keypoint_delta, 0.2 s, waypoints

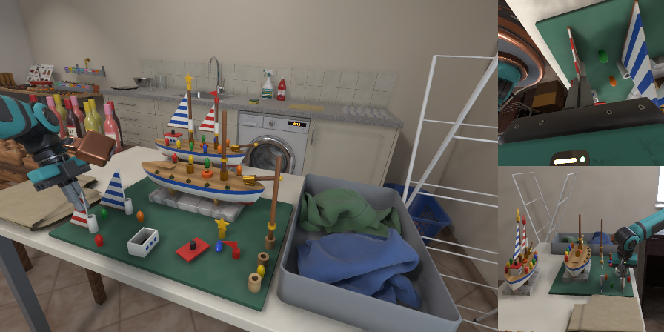R -412 357 518, 40 91 -14, 32 0 95, 2. Base. Camera 443, 2 40 92, 100 -5 0

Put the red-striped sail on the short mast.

R502475500501501505497501497 B500500500
